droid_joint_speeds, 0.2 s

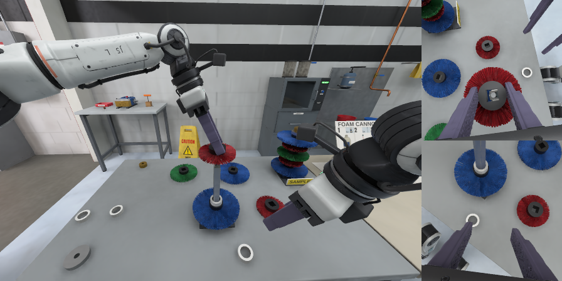R joints 143 50 -122 131 -73 60 38, 395 -134 173, 32 24 -92, 60 -80 0, 70. L joints 122 21 -99 70 -50 82 -32, 519 20 284, 6 -40 -91, -99 -13 0, 49. Torso joints 227. Base. Camera 162 9 468, 90 8 -43, 9 -100 0

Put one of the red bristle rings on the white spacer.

[0.00, 0.00, 0.00, 0.00, 0.00, 0.00, 0.00, 0.46, -0.12, 0.10, -0.05, 0.27, -0.10, -0.22, 0.06, 0.70, 0.000, 0.000, 0.000, 0.00]
